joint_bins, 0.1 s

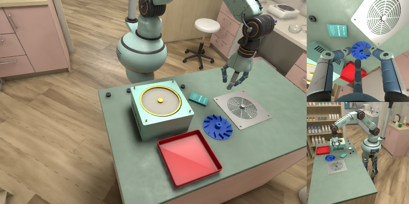R joints 76 41 74 5 64 -3, 147 -588 1048, 0 -1 -100, 26 -97 1, 33, tips 0 -25 146, 21 12 146, -21 12 146. Torso joints 318. Base. Camera -414 -1019 1560, 29 61 -74, 93 -35 7

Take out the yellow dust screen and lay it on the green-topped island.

137 124 137 128 124 119 60 128 128 128 128 128 128 128 128 128 128 128 128 128
